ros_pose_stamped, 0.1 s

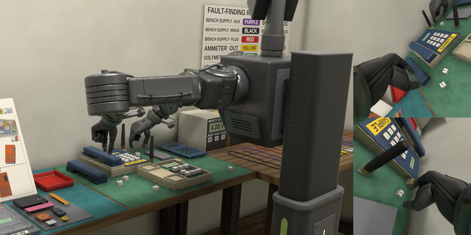R 620 13 41, 33 -11 -94, 33 94 0, 21, tips 12 16 104, 13 63 105, 6 36 62, -8 34 55, -17 33 50. L 428 292 117, 0 0 -100, -98 17 0, 12, tips 12 -22 105, 13 -57 106, 5 -36 62, -9 -34 55, -19 -34 49. Base. Camera -717 1120 526, 70 -68 -21, -69 -72 5
right_pose: {position: {x: 0.6200, y: 0.0127, z: 0.0410}, orientation: {x: 0.164, y: 0.971, z: -0.028, w: 0.173}}
right_gripper: {position: 0.0210}
right_thumb: {thumb_x: 0.0124, thumb_y: 0.0160, thumb_z: 0.1045}
right_index: {index_x: 0.0126, index_y: 0.0627, index_z: 0.1052}
right_middle: {middle_x: 0.0055, middle_y: 0.0365, middle_z: 0.0624}
right_ring: {ring_x: -0.0083, ring_y: 0.0342, ring_z: 0.0549}
right_little: {little_x: -0.0175, little_y: 0.0331, little_z: 0.0499}
left_pose: {position: {x: 0.4280, y: 0.2924, z: 0.1172}, orientation: {x: -0.642, y: 0.766, z: -0.001, w: 0.000}}
left_gripper: {position: 0.0123}
left_thumb: {thumb_x: 0.0122, thumb_y: -0.0216, thumb_z: 0.1049}
left_index: {index_x: 0.0130, index_y: -0.0568, index_z: 0.1058}
left_middle: {middle_x: 0.0051, middle_y: -0.0363, middle_z: 0.0621}
left_ring: {ring_x: -0.0086, ring_y: -0.0342, ring_z: 0.0548}
left_little: {little_x: -0.0187, little_y: -0.0340, little_z: 0.0487}
base: {forward: 0.0000, left: 0.0000, turn_left: 0.000}

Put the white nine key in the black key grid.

right_pose: {position: {x: 0.6163, y: 0.0146, z: 0.0343}, orientation: {x: 0.164, y: 0.971, z: -0.029, w: 0.173}}
right_gripper: {position: 0.0163}
right_thumb: {thumb_x: 0.0124, thumb_y: 0.0210, thumb_z: 0.1045}
right_index: {index_x: 0.0126, index_y: 0.0587, index_z: 0.1051}
right_middle: {middle_x: 0.0055, middle_y: 0.0364, middle_z: 0.0624}
right_ring: {ring_x: -0.0083, ring_y: 0.0342, ring_z: 0.0550}
right_little: {little_x: -0.0173, little_y: 0.0332, little_z: 0.0499}
left_pose: {position: {x: 0.4279, y: 0.2923, z: 0.1173}, orientation: {x: -0.642, y: 0.767, z: -0.001, w: 0.000}}
left_gripper: {position: 0.0124}
left_thumb: {thumb_x: 0.0123, thumb_y: -0.0222, thumb_z: 0.1049}
left_index: {index_x: 0.0129, index_y: -0.0559, index_z: 0.1057}
left_middle: {middle_x: 0.0051, middle_y: -0.0363, middle_z: 0.0622}
left_ring: {ring_x: -0.0086, ring_y: -0.0343, ring_z: 0.0546}
left_little: {little_x: -0.0185, little_y: -0.0340, little_z: 0.0482}
base: {forward: 0.0001, left: -0.0001, turn_left: 0.000}
